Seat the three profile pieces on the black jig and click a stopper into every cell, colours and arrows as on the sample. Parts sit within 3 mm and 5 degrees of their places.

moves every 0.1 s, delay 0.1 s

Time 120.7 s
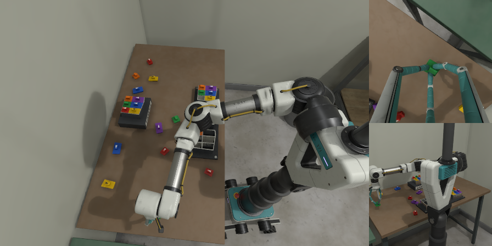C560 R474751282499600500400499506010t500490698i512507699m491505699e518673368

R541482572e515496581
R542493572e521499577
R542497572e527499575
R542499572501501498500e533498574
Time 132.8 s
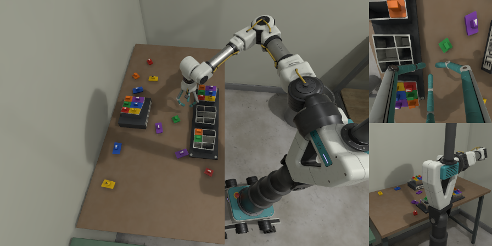C560 R505748422498600500426499568031t500478699i519511699m481511699e589651454

R467540471500526499500
R482534484500515501500
R494526493
R500516498500502501500
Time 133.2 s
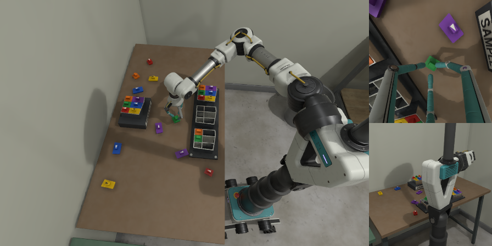C560 R491762411501600500454501589031t500478699i519511699m481511699e570660447

hold
hold
R501499499
hold
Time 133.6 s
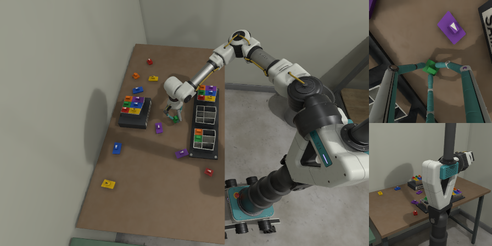C560 R490766410500600500456500590031t500478699i519511699m481511699e569661446

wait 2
R501500500t500502500i499499500m501499500
R502500500501499501500t500504500i497498500m503498500
Rt500504500
Rt500504500i497498500m503498500
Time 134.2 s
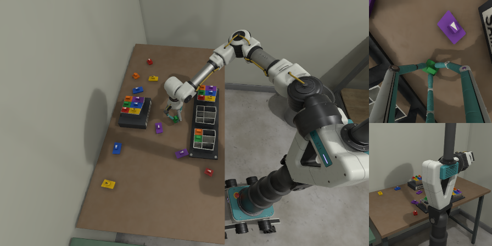C560 R490766411500600500455500589026t500481699i517510699m483510699e569661447

R501499499t500504500i497498500m503498500
Rt500504500i497498500m503498500
Rt500504500i497498500m503498500
Rt500504500i497498500m503498500
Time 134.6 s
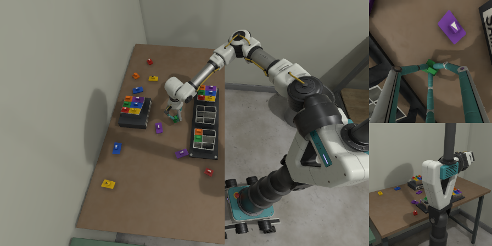C560 R490767411499600500455499589017t500486699i514508699m486508699e569661447

Rt500504500i497498500m503498500
R501497499t500499500i500501500m504498500
R502490499500499500500t500505498i493497498m506497498
R505480499500497500500t500511495i485492494m513492494
R517466499500488500500t500517494i479488491m519489491
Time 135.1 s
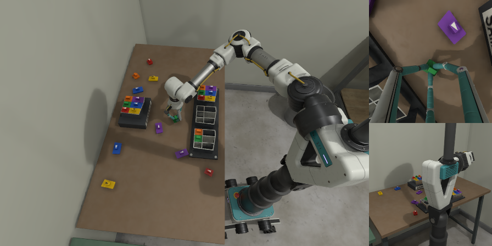C560 R490766411500600500455499589014t500488699i513507699m489506700e570661447

R533456500500476501500t500515495
R550452501500463502500
R563456501501453502500t500513495i480488491m519490492
R569469501502448502500
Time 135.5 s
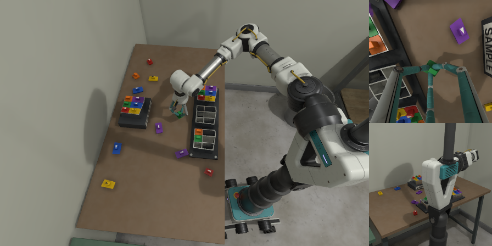C560 R499753411498600500435498576010t500491698i511506699m490506699e580655452

R568482501502448502500
R557496500502457501500
R542504500501468501500
R524510499501482500500
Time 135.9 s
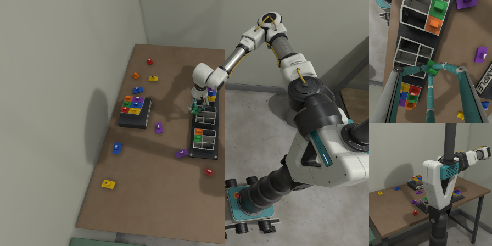C560 R522745412494600501404494526010t500491698i511506699m490506699e601646456

R511512499500492499500
R503509499
R501505499
hold
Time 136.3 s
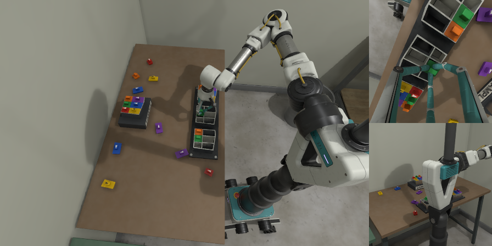C560 R528749412494600500401494510010t500491698i511506699m490506699e605644457

hold
R501499499
Rt500512496i479489491
hold
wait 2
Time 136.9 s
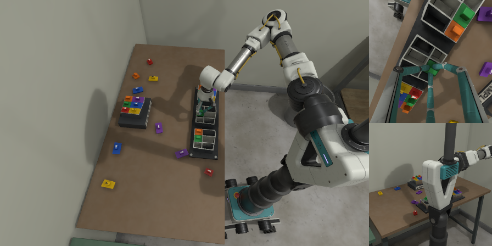C560 R528750412495600500401495510010t500491698i511506699m490506699e605644457

R500500499
R500502499
R500506499m520491491
R501508499
R501508499
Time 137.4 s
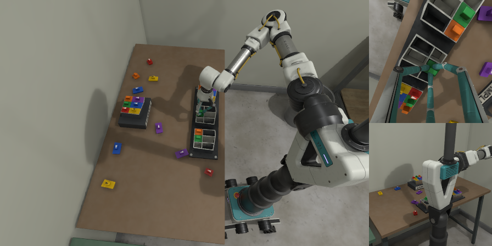C560 R527751412495600500401495510010t500491698i511506699m490506699e604644457

R501507499
R500506499
R500505499
hold
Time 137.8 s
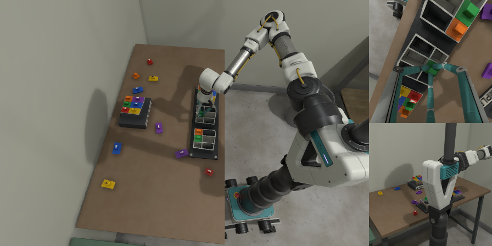C560 R527754412495600500401495510010t500491698i511506699m490506698e603645457

hold
R500500499t500509497i484493493m515493494
R500497499t500503499i494497498m505498498
R500489499t500499500i501500500m499500500
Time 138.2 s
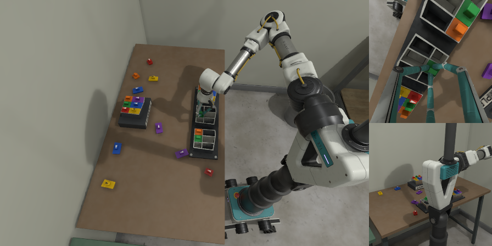C560 R527754412495600500401495510010t500491698i511506699m490506698e603645457

R497480498t500499500i501500500m499500500
R490468496500502499500t500499500i501501500m499501500
R482462494500504497500t500499500i501502500m499502500
R478469493500506496500t500494500i505503500m495503500
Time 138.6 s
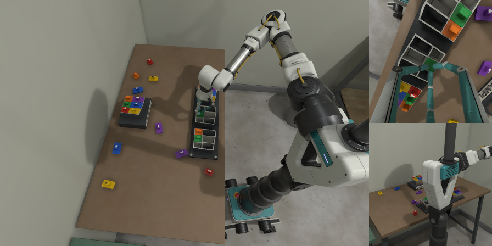C560 R524745411496600500401496512015t500488698i513507699m488507699e602645457

R478482493500505496500t500491500i506504500m494503500
R486497495t500492501m495503501
R494506497500502499500m497502501
R500507499
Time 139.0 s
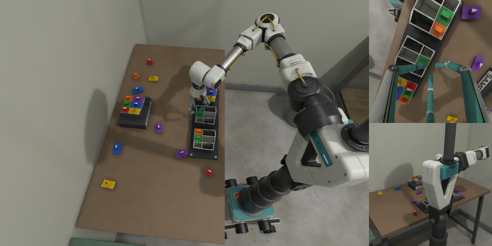C560 R518742410499600500401499517030t500478699i519511699m482511699e596648456

hold
hold
R501499499
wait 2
B500496506
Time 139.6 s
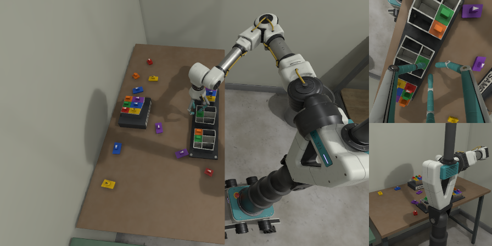C560 R518743410499600500401499517031t500478700i519511699m481511699e595648456

B500489518
Ri500500501 B501482532
B502475545
B503469556
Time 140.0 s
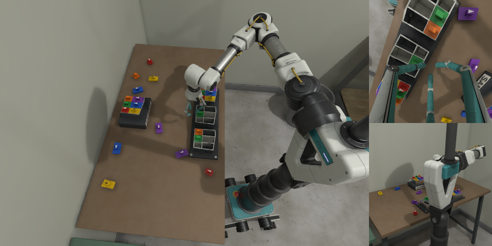C560 R510743407499600500400499509031t500478700i520511700m481511699e582648460

B504464564
B504460571
B505458576
B505458578
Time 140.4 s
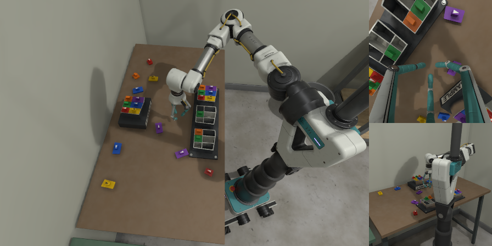C560 R491743401499600500400499491031t500478700i519511700m481511699e558648464

B505459577
B505460574
B505462569
B504467561
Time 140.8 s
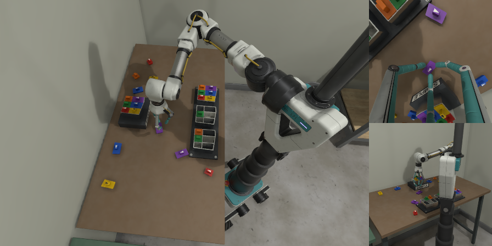C560 R467743384500600500406499467031t500478700i519511700m481511699e512648462

B502472550
B502479538
B501486526
B501494513
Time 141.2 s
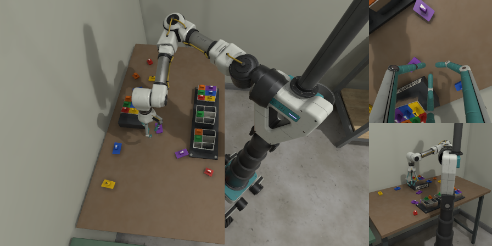C560 R457744375500600500410499456031t500478700i519511700m481511699e493648457

hold
R504498499
hold
hold
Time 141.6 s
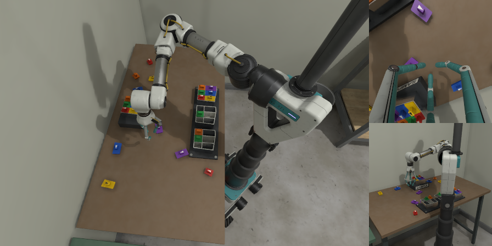C560 R458743373499600500410499455031t500478700i519511700m481511699e492648456

hold
hold
hold
hold
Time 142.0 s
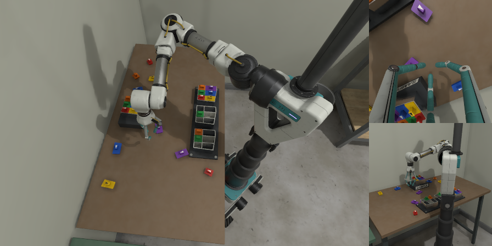C560 R458743374499600500410499456031t500478700i519511700m481511699e492648456

hold
R501499499
R499499497500501500500
R491499487500504500500
R480498475500508500500
R468498460500512500500
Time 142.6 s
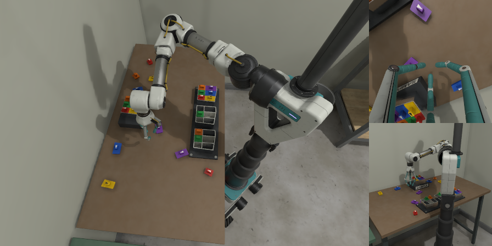C560 R456744372500600500409499458031t500478700i519511700m481511699e489650453

R458498449500515500500
R454499444500517500500
R453499442500518500500
R453498442500519501500e470518438
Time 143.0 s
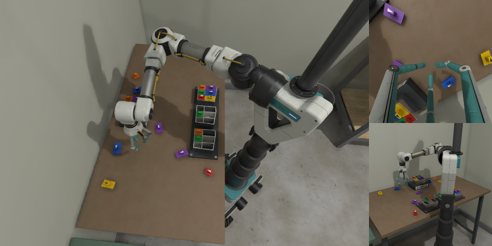C560 R443743357500600500404500472031t500478700i519511700m481511699e480656440

R453499442500519501500e473516434
R452504443500518501500e477514431
R453511443500518501500e482516428
R453523443500518502500e487518422
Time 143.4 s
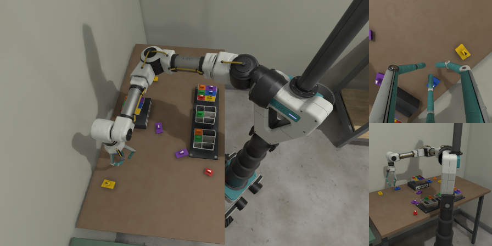C560 R426744337501600500400501495031t500478700i519511700m481511699e470662417

R455533446500517502500
R463541456500514502500
R474542468500510502500
R486536483500506502500
